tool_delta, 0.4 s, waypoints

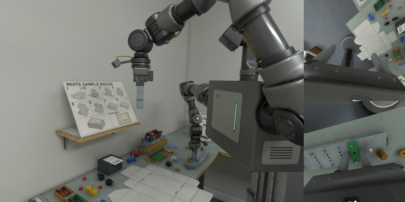R 327 561 1237, 0 100 0, -58 0 -82, 31. L -41 83 630, 0 100 0, -8 0 100, 110. Camera 605, 0 12 99, 100 -3 0

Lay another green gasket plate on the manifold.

R492506460499500501500 L500500500
